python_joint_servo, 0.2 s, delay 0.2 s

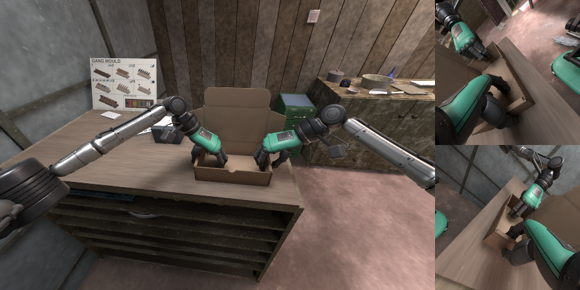R joints 65 45 -55 92 101 -72 -53, 509 -110 47, 5 12 -99, 4 99 12, 7, tips 15 37 123, 24 59 125, 6 60 123, -10 43 54, -22 42 50. L joints 72 36 -62 87 91 -80 -48, 513 83 33, 2 11 -99, 3 99 11, 61, tips 15 -9 124, 24 -85 125, 6 -84 126, -10 -40 66, -21 -39 59. Torso joints 239. Base. Head 6 32. Camera 139 8 423, 78 8 -62, 10 -100 -1
right.servo_j([1.137, 0.794, -0.952, 1.610, 1.761, -1.248, -0.925])
right.gripper.move(0.007)
right.move_thumb(0.015, 0.037, 0.123)
right.move_index(0.024, 0.059, 0.125)
right.move_middle(0.006, 0.060, 0.123)
right.move_ring(-0.010, 0.043, 0.054)
right.move_little(-0.022, 0.042, 0.050)
left.servo_j([1.260, 0.631, -1.076, 1.524, 1.593, -1.388, -0.839])
left.gripper.move(0.061)
left.move_thumb(0.015, -0.009, 0.124)
left.move_index(0.024, -0.085, 0.125)
left.move_middle(0.006, -0.084, 0.126)
left.move_ring(-0.010, -0.040, 0.066)
left.move_little(-0.021, -0.039, 0.059)
torso.move(0.239)
base.move(0.000, 0.000, 0.000)
head.move(0.099, 0.552)

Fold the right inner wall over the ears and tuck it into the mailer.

right.servo_j([1.124, 0.766, -0.977, 1.557, 1.755, -1.258, -0.945])
right.gripper.move(0.000)
right.move_thumb(0.016, 0.046, 0.120)
right.move_index(0.023, 0.056, 0.124)
right.move_middle(0.006, 0.057, 0.123)
right.move_ring(-0.011, 0.043, 0.056)
left.servo_j([1.264, 0.613, -1.103, 1.488, 1.570, -1.409, -0.850])
left.gripper.move(0.044)
left.move_thumb(0.015, -0.011, 0.125)
left.move_index(0.024, -0.078, 0.125)
left.move_middle(0.008, -0.082, 0.127)
left.move_ring(-0.010, -0.040, 0.065)
torso.move(0.238)
head.move(0.097, 0.552)
